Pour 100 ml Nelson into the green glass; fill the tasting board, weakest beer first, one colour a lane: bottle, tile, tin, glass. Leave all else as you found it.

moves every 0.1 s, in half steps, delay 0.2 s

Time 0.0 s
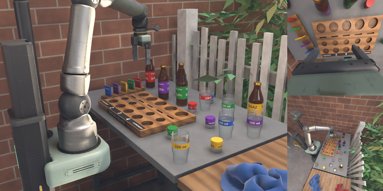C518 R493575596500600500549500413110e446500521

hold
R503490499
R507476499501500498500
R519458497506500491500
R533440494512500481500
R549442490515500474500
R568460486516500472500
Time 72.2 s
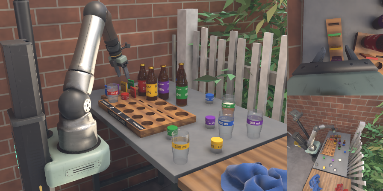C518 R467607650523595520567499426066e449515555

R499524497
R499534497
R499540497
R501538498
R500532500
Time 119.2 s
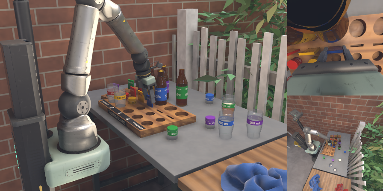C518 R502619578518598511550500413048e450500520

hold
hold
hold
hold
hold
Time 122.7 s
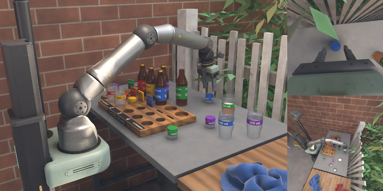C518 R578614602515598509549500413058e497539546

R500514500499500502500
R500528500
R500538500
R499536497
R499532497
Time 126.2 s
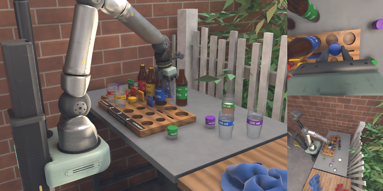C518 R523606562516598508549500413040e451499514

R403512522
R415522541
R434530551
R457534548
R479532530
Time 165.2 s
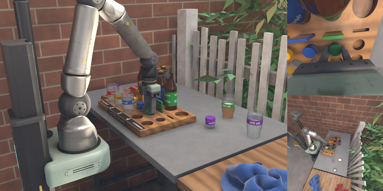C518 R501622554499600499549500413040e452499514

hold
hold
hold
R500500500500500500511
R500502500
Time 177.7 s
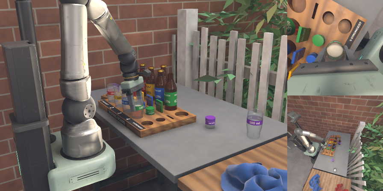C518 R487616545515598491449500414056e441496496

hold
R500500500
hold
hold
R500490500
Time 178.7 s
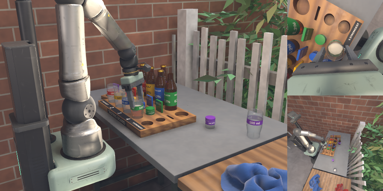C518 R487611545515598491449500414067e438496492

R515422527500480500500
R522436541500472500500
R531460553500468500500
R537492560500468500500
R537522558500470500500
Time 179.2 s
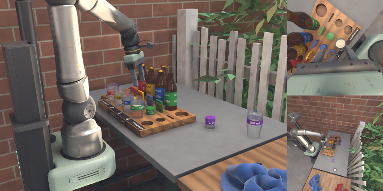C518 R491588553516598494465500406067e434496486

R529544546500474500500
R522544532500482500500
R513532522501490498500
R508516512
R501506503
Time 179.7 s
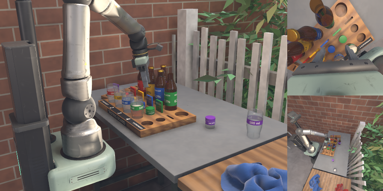C518 R499595565517599498488500401067e443497499

hold
R500500500
hold
hold
B500501500
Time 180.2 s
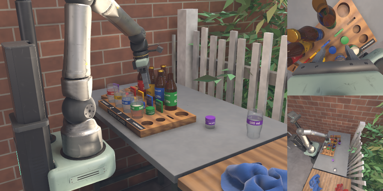C518 R500597566518598498489500401067e445497500

B500510500
B500523500
B500532500
B500529500
B500516500
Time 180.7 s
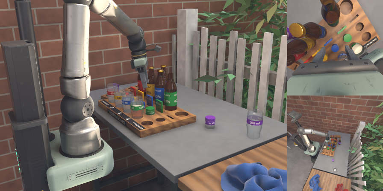C518 R498597570518598498489500401067e442497504

hold
hold
hold
hold
hold
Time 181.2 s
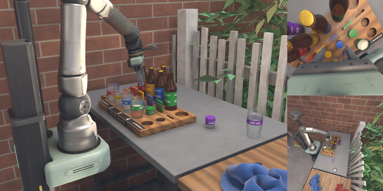C518 R494597577518598498489500401067e438497511

hold
R500484504
R502466512
R509446527499498497500
R516430545500496494496
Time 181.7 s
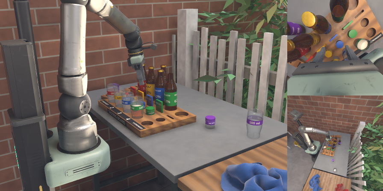C518 R494594577518598498489500401067e438497511

R526430560499496491500
R536440566499494491489
R550458576499494491500
R556474580499494491494
R557492585499494491500
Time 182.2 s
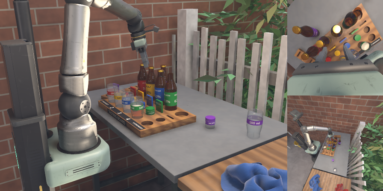C518 R499578590523597498492500400054e441498516

R555502584500494489500
R555506584500494489500
R554508582501494492500
R544508567500496494500
R533508547
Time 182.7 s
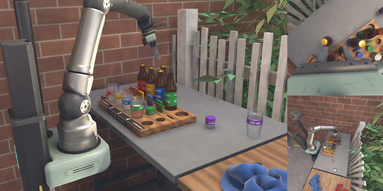C518 R515575613532595499498499400048e453506535

R519512527
R509514510
hold
hold
hold
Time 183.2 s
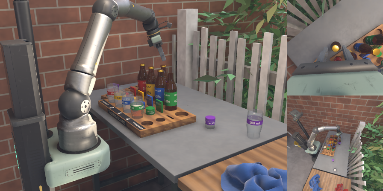C518 R522579624534594499499499400048e459513546

hold
hold
R500512500
R500524500
R500534500
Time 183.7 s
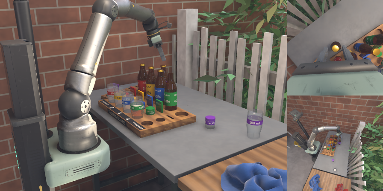C518 R522579624534594500499500400048e459512545

R500538500
R502538501
R500532500
R500524500
R500520500
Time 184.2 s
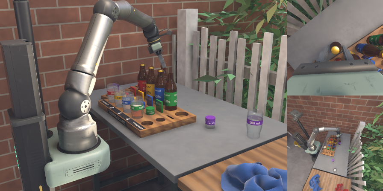C518 R523588624534594499499500400048e460513547

R500512500
hold
hold
R500500500502500501472
hold
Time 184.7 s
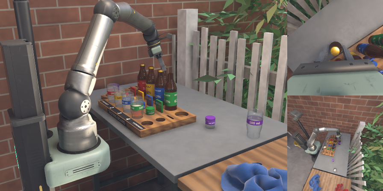C518 R522592624534594499499500400048e460514548

hold
hold
hold
hold
R501490498
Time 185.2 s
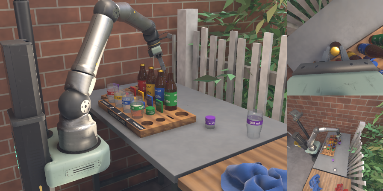C518 R522592624534594500499500400030e460514547

R506480491
R517474468
R531476443
R541474424
R547474413
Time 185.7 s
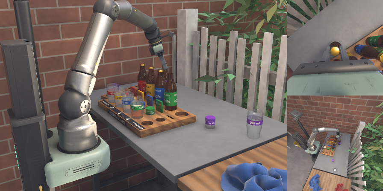C518 R524589621534594500499500400030e460512545

R549474410
R547476409
R544480406
R542482405499500497500
R537484403
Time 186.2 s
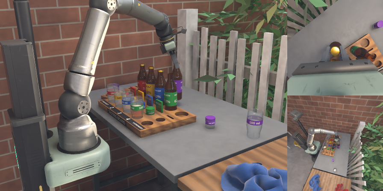C518 R538583595534594500499501400030e459506531

R531486400
R519490398
R504492398
R480492404
R462494412
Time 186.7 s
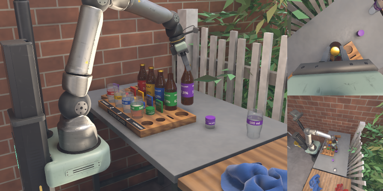C518 R546580568535594500500500400030e455501518

R457500435
R461506457
R476514480
R492516493
R500512500
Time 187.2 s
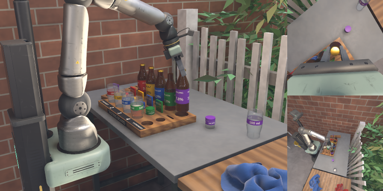C518 R537581550535594500499500400030e442497507

hold
hold
hold
hold
hold
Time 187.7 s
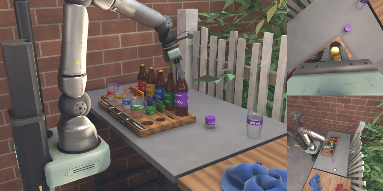C518 R536583549535594500499500400030e442497507

R502498501
R502500501
R502504501
R500506500
R500508500
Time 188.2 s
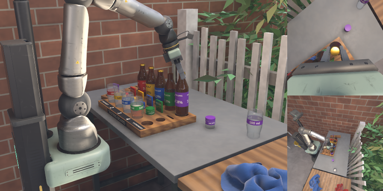C518 R537583549535594500499500400030e443497507

R498508499
R499508502
R499506502
R500506500
R498506499
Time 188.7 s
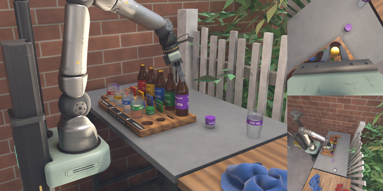C518 R537586550535594500499500400030e444497508

R498508499
R498506499
R500502500
hold
hold
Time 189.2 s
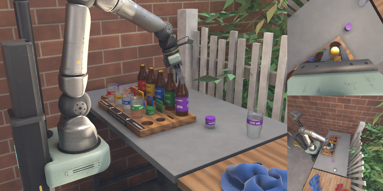C518 R537589549535594500499500400030e444497508

R500500500500500500510
R500500500500500500509
hold
hold
hold
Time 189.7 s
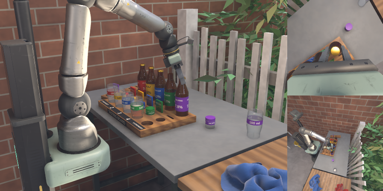C518 R537589550534594500499500400039e445497508

hold
R500490500
R500474500
R497462501
R495460502
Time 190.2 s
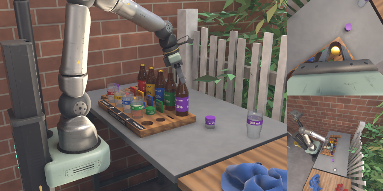C518 R537587550534594500499500400039e444497508

R476466512
R449472525500498500500
R427480538499494502500
R414486548501488503500
R411492557500484504500
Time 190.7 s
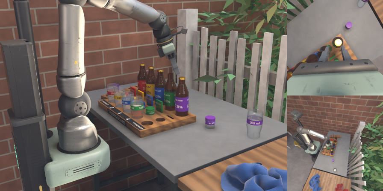C518 R529578553534594500501500400039e438497505

R413500562500482504500
R421512570499478504504
R426522574499478504500
R432532579500478506509
R439536579500478506500
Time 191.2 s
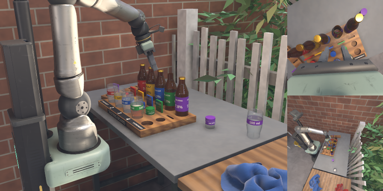C518 R506578570531595505518500402043e431496501

R440538581500476504506
R440538581499476504500
R439538579499478504506
R438536581500478504500
R436532580500478504504
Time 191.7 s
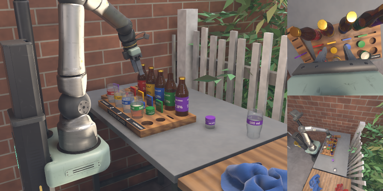C518 R488588593525596510538499408062e436497510

R437530583499478504500
R439528583499478504500
R441528584499478504500
R444526586499478504500
R446526588499482504500
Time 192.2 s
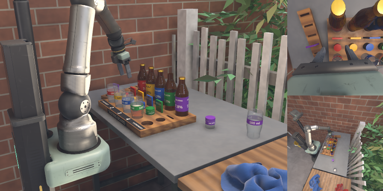C518 R471597615519597513557500418066e444500525

R452526584499488502500
R457526575500492500500
R470524555
R484522530502498501500
R493516512
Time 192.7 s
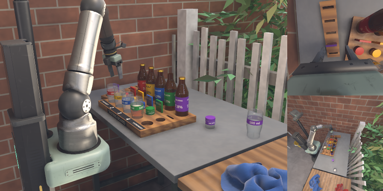C518 R458604637516598514567500426066e448509545

R499508504
hold
hold
hold
hold
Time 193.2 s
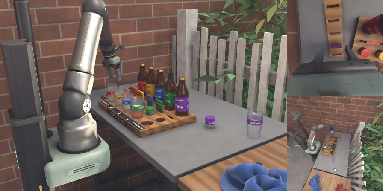C518 R456607640516598515567500426066e449512549

R501512498
R503524499497500501500
R502534501
R502540501
R501538498
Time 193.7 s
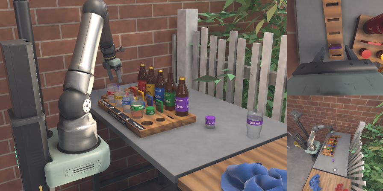C518 R457610640515598514567500426066e449512550

R500532500
R498526499
R498520499
R500512500
hold
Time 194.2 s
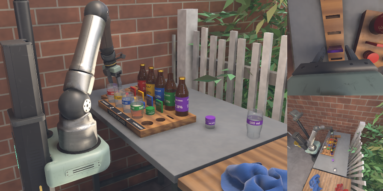C518 R457619640515598514567500426066e450515554

hold
R500498500500500500476
hold
R500500500
hold
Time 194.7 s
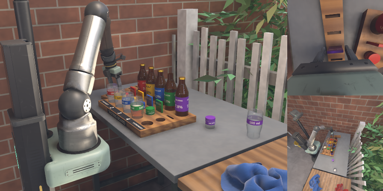C518 R457620640515598514567500426050e450515555

hold
R500502500500500500493
R500502500500500500504
hold
hold
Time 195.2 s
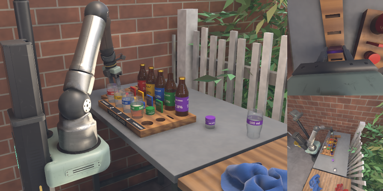C518 R457620640515598514567500426048e450515555

hold
hold
R500484500
R501468498
R505460487
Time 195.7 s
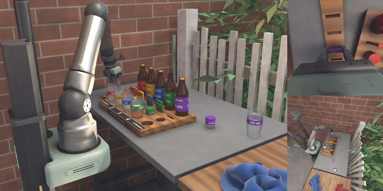C518 R457620640515598514567500426048e450515555

R510460474
R522454451
R533450429500502500500
R540452417500504500500
R543456414498506499500
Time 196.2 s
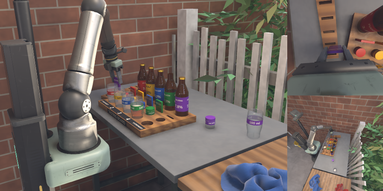C518 R460608632515598514567500426048e449510546

R547464413498506499500
R552470413500506500500
R556478414499506502500
R558482413497508501500
R560488414498508499500
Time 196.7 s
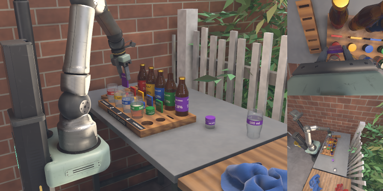C518 R473598608516598514563500423048e444500524

R562490415500506500500
R564492416500506500500
R562492415498506499500
R562494415498506499500
R564494416500506500500
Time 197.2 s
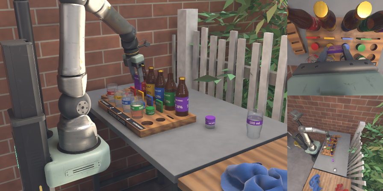C518 R490595584516598512558500419048e437497510

R566494416500506500500
R564494416498508499500
R566498416498508499500
R565506418498506499500
R561526423501504498500
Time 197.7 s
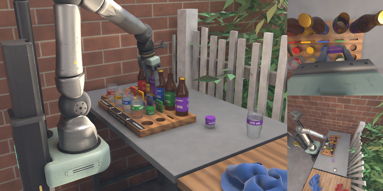C518 R508594561517598511553500415048e434496504

R555544432501504498500
R541562450498504499500
R523572470
R510560487
R502540494
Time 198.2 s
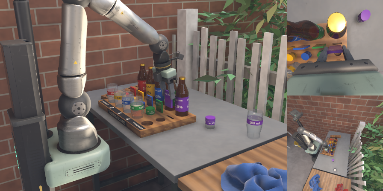C518 R522605543517598510550500413048e441497505

R500518500
R499506502
hold
hold
hold
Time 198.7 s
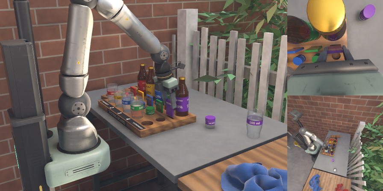C518 R522612542518598510550499413048e447498508

R500502500
R502506501
R501510503500502500500
R499510502
R500510500
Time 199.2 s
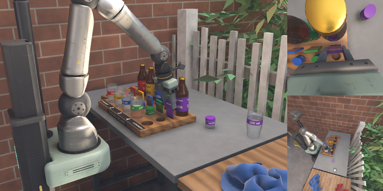C518 R523613542518598510550499413048e448498508

R500510500
R500510500
R500510500
R500510500
R500508500
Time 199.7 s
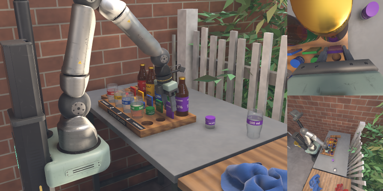C518 R522616542518598509549499413048e450498509

R500508500
R500510500
R500510500
hold
hold
